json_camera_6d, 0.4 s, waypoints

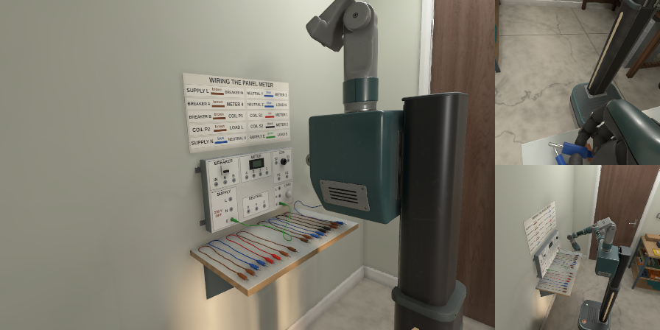R 415 173 1155, 40 85 33, 5 34 -94, 2, tips 18 35 106, 19 57 108, 6 45 62, -10 44 55, -22 42 50. Base. Camera 474, -6 -99 -15
{"arm": {"position": [0.415, 0.173, 1.155], "rotation": [0.915, -0.391, -0.097, 0.047, 0.342, -0.939], "gripper": 0.002, "thumb": [0.018, 0.035, 0.106], "index": [0.019, 0.057, 0.108], "middle": [0.006, 0.045, 0.062], "ring": [-0.010, 0.044, 0.055], "little": [-0.022, 0.042, 0.050]}, "base": [0.000, 0.000, 0.000]}

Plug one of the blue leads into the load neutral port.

{"arm": {"position": [0.384, 0.163, 1.144], "rotation": [0.828, -0.469, 0.306, 0.460, 0.258, -0.849], "gripper": 0.000, "thumb": [0.019, 0.045, 0.101], "index": [0.021, 0.046, 0.102], "middle": [0.006, 0.045, 0.062], "ring": [-0.010, 0.043, 0.055], "little": [-0.021, 0.042, 0.050]}, "base": [0.000, 0.000, 0.001]}
